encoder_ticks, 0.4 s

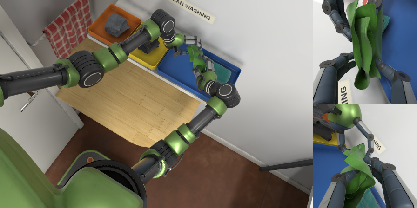R joints 18 26 86 54 -99 -16, 738 -228 471, 81 57 -15, 47 -47 75, 0, tips 0 -8 146, 12 5 148, -12 6 148. L joints -22 52 50 15 -83 -37, 782 -180 454, 45 -78 -44, -22 38 -90, 36, tips 0 27 145, 12 -27 146, -12 -27 146. Torso joints 842. Base. Camera 127 -247 1284, 37 9 -93, 50 -86 11
2255,2349,3024,2665,923,1868,0,0,-8,146,12,5,148,-12,6,148,1794,2641,2616,2214,1107,1626,36,0,27,145,12,-27,146,-12,-27,146,842,0,0,2048

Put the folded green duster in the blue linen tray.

2255,2349,3024,2665,923,1868,0,0,12,137,12,-10,140,-12,-10,140,1796,2634,2620,2215,1109,1623,23,0,20,144,12,-20,146,-12,-21,146,842,0,0,2048
